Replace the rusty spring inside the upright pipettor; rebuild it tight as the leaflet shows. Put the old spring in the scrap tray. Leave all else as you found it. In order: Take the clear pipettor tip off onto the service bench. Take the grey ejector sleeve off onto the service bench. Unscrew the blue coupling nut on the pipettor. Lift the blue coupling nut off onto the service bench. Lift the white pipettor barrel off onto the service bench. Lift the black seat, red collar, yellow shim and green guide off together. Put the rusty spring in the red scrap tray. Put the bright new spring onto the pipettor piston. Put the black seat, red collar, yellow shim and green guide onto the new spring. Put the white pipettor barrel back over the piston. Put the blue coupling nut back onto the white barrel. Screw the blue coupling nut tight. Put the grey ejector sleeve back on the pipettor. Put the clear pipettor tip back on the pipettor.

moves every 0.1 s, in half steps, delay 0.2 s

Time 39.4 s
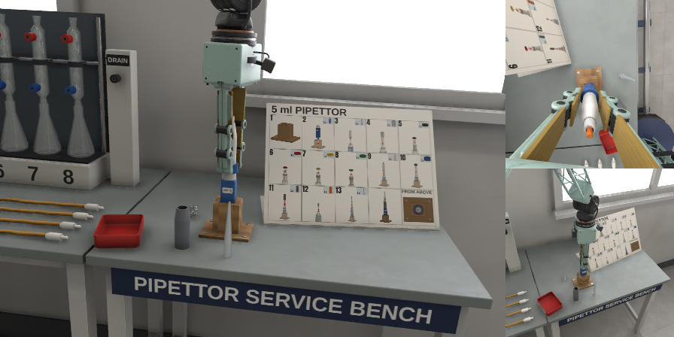C516 R491565483500600500472500404036e425390446

R503500501502442499500
hold
R501500502499496498500
hold
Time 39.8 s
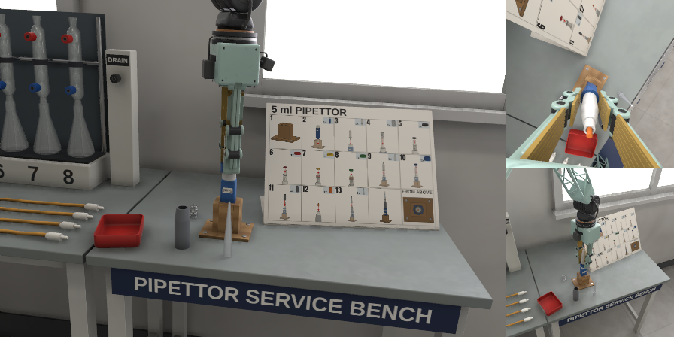C516 R491565482500600500526500403036e425390446

hold
R503500501502500499511
hold
hold
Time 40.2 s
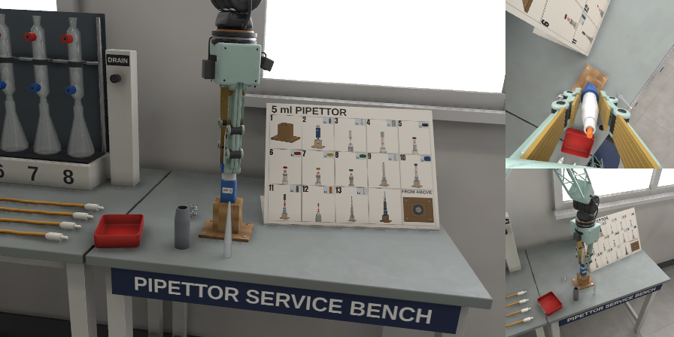C516 R491565483500600500528500404036e425390446

hold
hold
R500500500500522500500
R499500498500554500500
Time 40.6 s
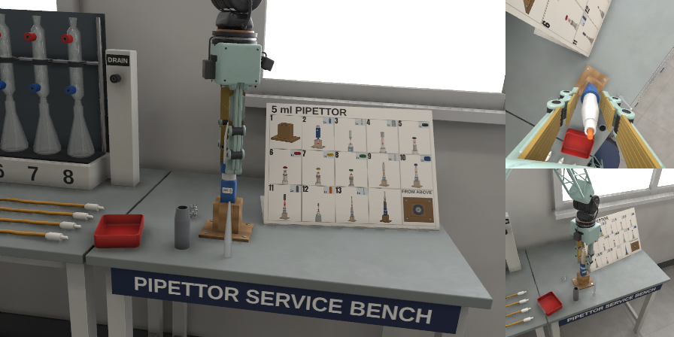C516 R492565483500600500528500404048e425390446

R499500498500574500500
R500500500500580500500
R500502500500580500500
R498502501500578500500
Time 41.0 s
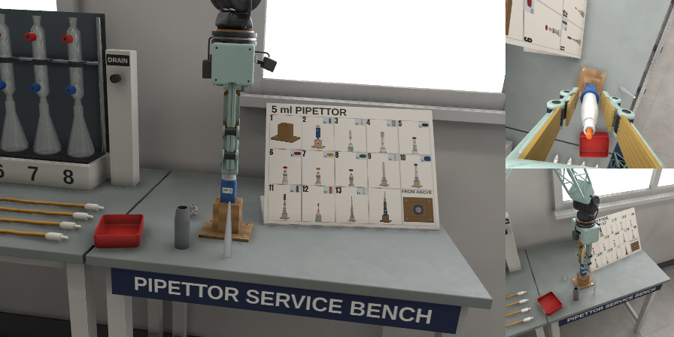C516 R492565482500600500494500400048e424390446

R498500501500578500500
R500498500500578500500
R500500500500578500500
R500500500500580500500
